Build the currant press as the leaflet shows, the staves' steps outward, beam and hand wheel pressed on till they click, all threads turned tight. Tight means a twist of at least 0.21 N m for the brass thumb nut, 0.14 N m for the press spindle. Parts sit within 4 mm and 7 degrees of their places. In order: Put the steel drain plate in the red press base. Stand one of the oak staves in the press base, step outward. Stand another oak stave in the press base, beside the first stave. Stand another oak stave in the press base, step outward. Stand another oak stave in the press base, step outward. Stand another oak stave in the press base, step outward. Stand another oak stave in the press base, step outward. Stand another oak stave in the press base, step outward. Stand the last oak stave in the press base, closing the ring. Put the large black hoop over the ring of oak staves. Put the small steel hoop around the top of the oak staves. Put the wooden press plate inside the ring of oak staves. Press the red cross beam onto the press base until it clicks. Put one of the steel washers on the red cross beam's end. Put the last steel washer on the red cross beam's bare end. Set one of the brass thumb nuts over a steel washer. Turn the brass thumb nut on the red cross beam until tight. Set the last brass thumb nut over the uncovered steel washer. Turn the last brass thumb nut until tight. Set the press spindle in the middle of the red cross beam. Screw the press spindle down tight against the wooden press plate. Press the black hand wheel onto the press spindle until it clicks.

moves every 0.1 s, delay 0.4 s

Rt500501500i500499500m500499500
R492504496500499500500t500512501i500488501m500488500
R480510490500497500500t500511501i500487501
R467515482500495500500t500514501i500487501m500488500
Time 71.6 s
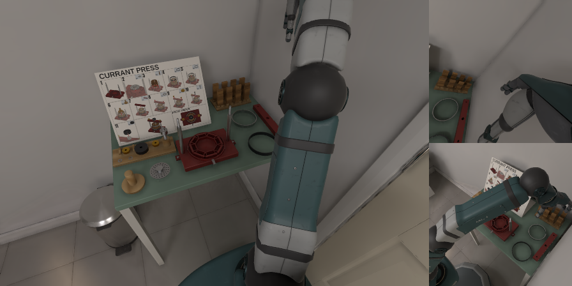C546 R557557426500600500521500598096t515488623i521606624m504606625e537546321

R460519478500493500500t500513500i500488500m500488500
R456521477500492500500t500512500i500489500m500488500
R455522477500492500500t500512500i500490500m500488500
R454522477500491500500t500505500m500492500
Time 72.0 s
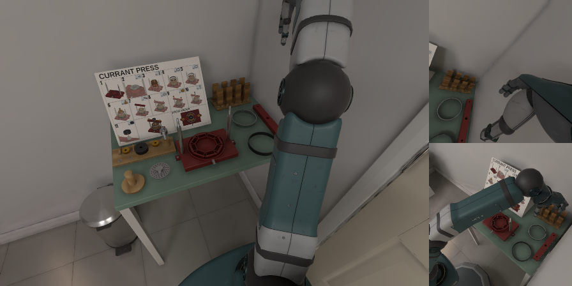C546 R551559424500600500518500598081t515498624i521594625m504596625e535543316

R454522477500491500500t501516498i500490499m500495499
R454522477499491500500t500503500i500495500m500495500
R453522477499491501500t500503500
R453522477500490501500t501515497i500488498m500492499
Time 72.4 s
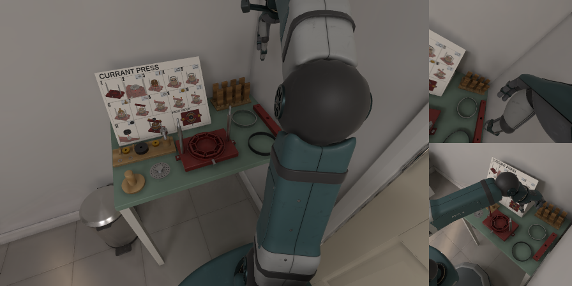C546 R534568414500600500507500600054t515513624i521581626m504582625e529536300

R453521476500490500500t500499500i500501500m500499500
R453521476499489500500i500503500
R453522477499489500500
R453522477500489501500
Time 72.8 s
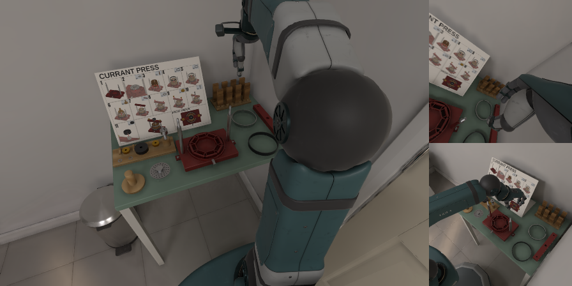C546 R515578404500600500494500600041t515519624i521575626m504576625e526533289

R453522476500489501500
R453522476500489501500
R453522476500489501500
R453522476499488500500
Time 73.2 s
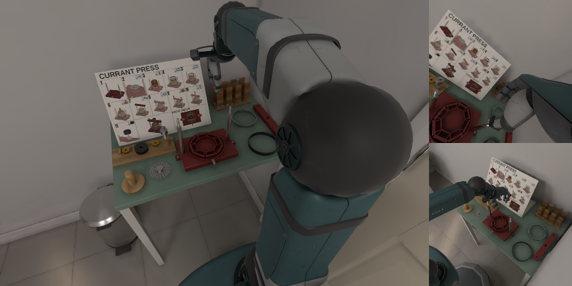C546 R497587395501600500478500598041t515519624i521575625m504575625e525532281

R453522476499488500500
R452522476500488501500
R452522475500488501500
R454525476500489501500
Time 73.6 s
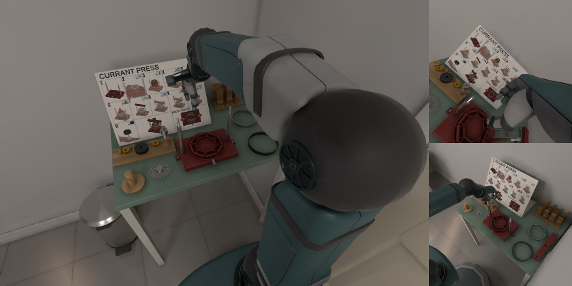C546 R478596385500600500462500593042t515518624i521575625m504575625e525531278

R457530478499490501500
R464537481499491500500
R472544486500493500500
R482550491500496501500
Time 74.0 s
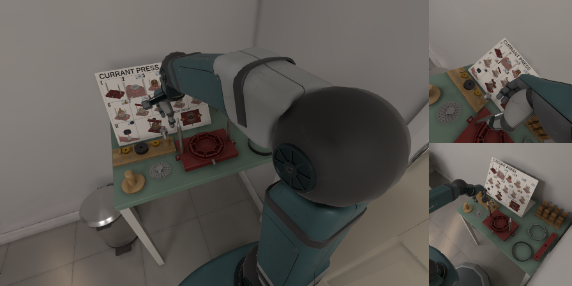C546 R459606375500600500447500585042t515518624i521575625m504575625e523532279

R491553495
R497548497
R499540499
R500528500
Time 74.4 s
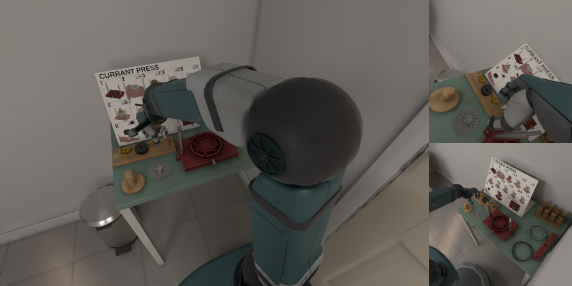C546 R446622369501600500437500578042t515518624i521575625m504575625e518532285

R500517500
R500508500
hold
hold
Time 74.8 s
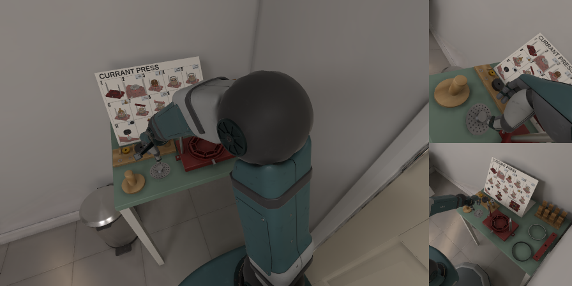C546 R445641368500600500437500578042t515518624i521575625m504575625e511535293

hold
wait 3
R501511500
R502523500
R502529500
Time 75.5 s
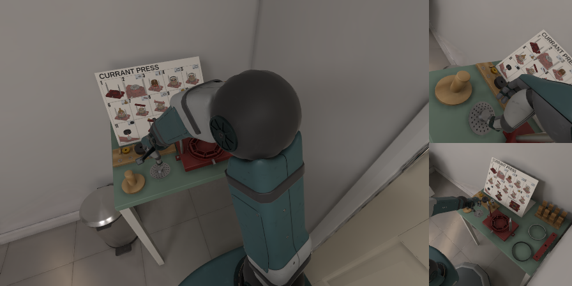C546 R445644368500600500437500578042t515518624i521575625m504575625e509536295

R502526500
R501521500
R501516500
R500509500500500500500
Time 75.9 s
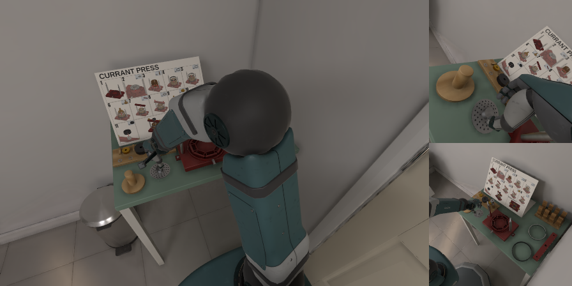C546 R445650368500600500437500578042t515518624i521575625m504575625e507537297

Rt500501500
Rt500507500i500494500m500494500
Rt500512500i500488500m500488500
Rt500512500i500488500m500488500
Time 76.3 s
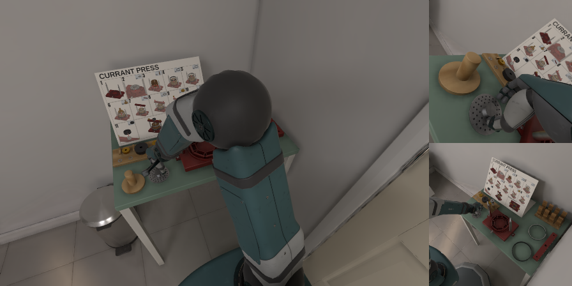C546 R446658368500600500437500578043t515517624i521575625m504575625e504540302

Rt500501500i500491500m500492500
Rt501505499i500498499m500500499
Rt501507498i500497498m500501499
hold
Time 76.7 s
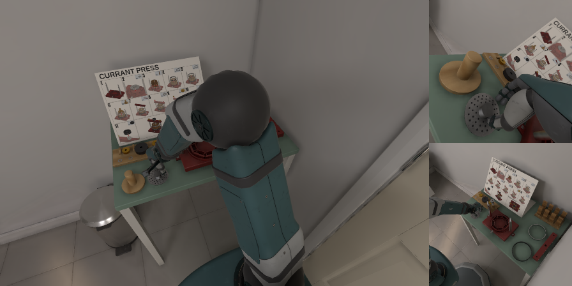C546 R446658368500600500437500578031t515521625i521568626m504568625e503540302

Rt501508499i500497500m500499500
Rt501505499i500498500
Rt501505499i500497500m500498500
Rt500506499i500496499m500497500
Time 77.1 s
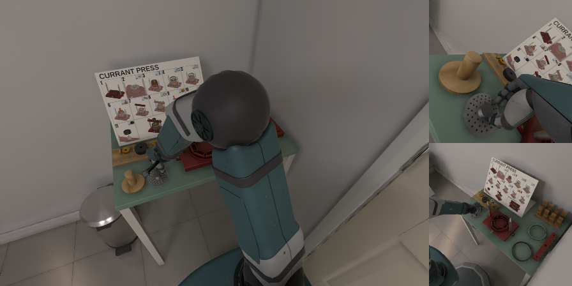C546 R445658368500600500437500578023t515526624i521563624m504564624e503540302

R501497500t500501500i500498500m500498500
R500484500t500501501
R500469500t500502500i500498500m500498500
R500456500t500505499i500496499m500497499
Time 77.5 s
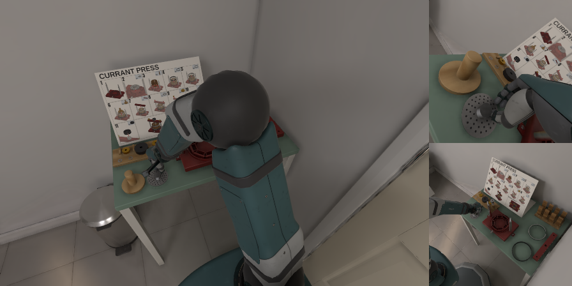C546 R445659368500600500437500578014t516533622i521560624m504563625e503540302

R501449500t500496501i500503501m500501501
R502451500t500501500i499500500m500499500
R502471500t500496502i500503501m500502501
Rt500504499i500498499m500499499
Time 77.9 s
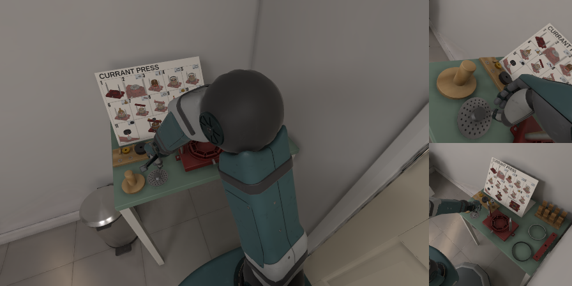C546 R446650368500600500437500578009t516535623i521558624m504560625e506538299

Rt501509497i500494498m500497499
R500500500t499500500i500501500m500500501
Rt500503500i500499500m500499500
Rt500506498i500498499m500498499
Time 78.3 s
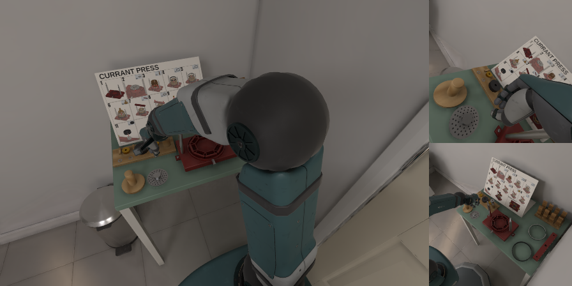C546 R446634368500600500437500578010t516534624i521559625m504560625e513534290

Rt501511497i500494498m500496498
R500505496t499482502i500516502m500513501
R498517489500498500500t499475503i500521502m500518501
R497527483500497500500
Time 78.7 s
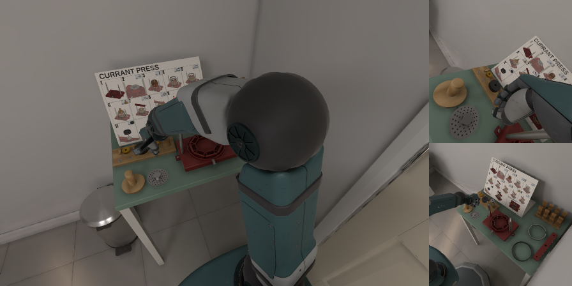C546 R446634368500600500437500578005t516538623i521557624m504559625e513534290

R496530481500497500500
R497523484500497500500
R498512492
R499503497
